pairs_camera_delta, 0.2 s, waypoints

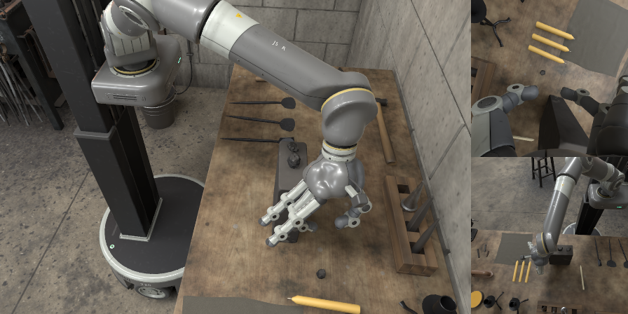R 188 147 746, 0 86 51, -98 9 -15, 38, tips 0 -32 158, 30 124 157, 0 30 160, -30 125 157. Camera 846, -1 -67 -74

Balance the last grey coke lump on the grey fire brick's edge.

position x=+11 y=+48 z=+23 rotation rx=+4.1 ry=+3.4 rz=+3.0 grip=+1 thumb thumb_x=+0 thumb_y=+1 thumb_z=+0 index index_x=+0 index_y=+0 index_z=+1 middle middle_x=+0 middle_y=+0 middle_z=+0 ring ring_x=+0 ring_y=+0 ring_z=+0
